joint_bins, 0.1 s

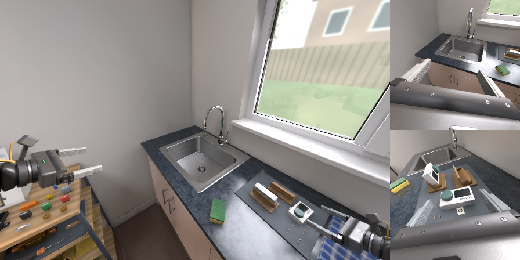R joints 68 86 -118 103 24 15 -109, 492 -475 72, 79 51 -35, 54 -84 0, 110. L joints 1 68 39 135 -65 -2 -91, 472 403 330, 83 -43 -35, -52 -83 -19, 110. Torso joints 813. Base. Camera 141 6 629, 89 7 -45, 7 -100 0

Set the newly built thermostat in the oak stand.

126 126 127 125 132 131 129 255 128 128 129 129 128 128 129 255 128 128 128 128
